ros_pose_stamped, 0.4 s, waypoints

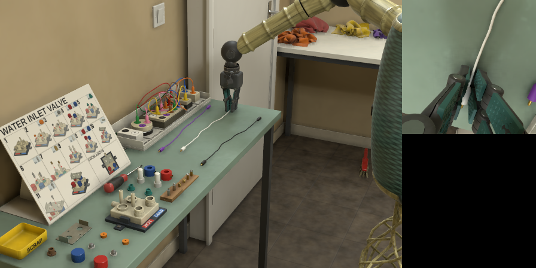R 835 -503 19, -1 0 -100, 100 2 -1, 10. Base. Camera -23 1583 906, 39 -82 -41, -90 -43 0
pose: {position: {x: 0.8351, y: -0.5025, z: 0.0189}, orientation: {x: -0.701, y: -0.713, z: 0.003, w: 0.002}}
gripper: {position: 0.0102}
base: {forward: 0.0000, left: 0.0000, turn_left: 0.000}

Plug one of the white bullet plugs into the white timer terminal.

pose: {position: {x: 0.8381, y: -0.4985, z: 0.0432}, orientation: {x: -0.712, y: -0.702, z: -0.006, w: -0.007}}
gripper: {position: 0.0001}
